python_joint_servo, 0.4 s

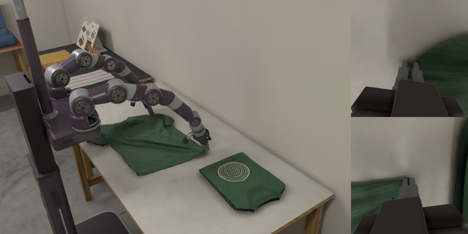R joints 15 81 14 43 8 24 -27, 633 -326 33, 31 -2 -95, 9 -99 5, 3. L joints 8 70 33 41 15 19 -33, 606 242 18, 30 -4 -95, -21 -98 -2, 13. Torso joints 826. Base. Camera -288 -1581 1137, 44 75 -50, 84 -54 -6
right.servo_j([0.258, 1.416, 0.244, 0.751, 0.145, 0.421, -0.478])
right.gripper.move(0.003)
left.servo_j([0.133, 1.228, 0.576, 0.717, 0.260, 0.332, -0.576])
left.gripper.move(0.013)
torso.move(0.826)
base.move(0.000, 0.000, 0.000)

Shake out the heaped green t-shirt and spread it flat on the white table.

right.servo_j([0.276, 1.432, 0.233, 0.733, 0.150, 0.435, -0.500])
right.gripper.move(0.002)
left.servo_j([0.132, 1.235, 0.574, 0.714, 0.257, 0.330, -0.572])
